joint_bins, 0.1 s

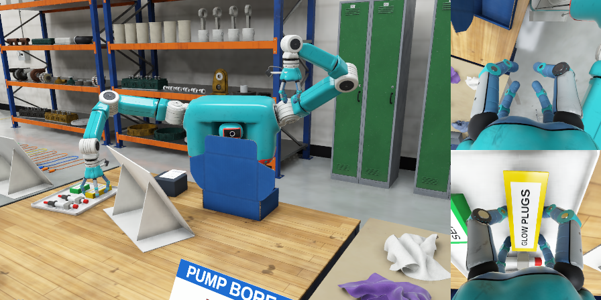R joints 79 95 -105 95 105 -60 -22, 385 -549 818, -4 2 -100, 85 53 -3, 60, tips 0 -39 123, 36 0 123, 0 35 122, -42 0 122. L joints 124 83 -69 109 -45 115 -70, 302 288 1224, -1 0 -100, -70 -71 0, 36, tips 0 25 123, 25 0 123, 0 -24 123, -24 0 123. Torso joints 388. Base. Camera 1894 338 1454, -95 -19 -26, -19 98 -2

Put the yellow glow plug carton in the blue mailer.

135 135 133 136 126 118 144 92 128 128 128 128 128 128 128 128 129 128 128 128 128 128 128 128 128 128 128 73 128 128 128 128 128 128 128 128 128 128 128 128 128 128 128 128
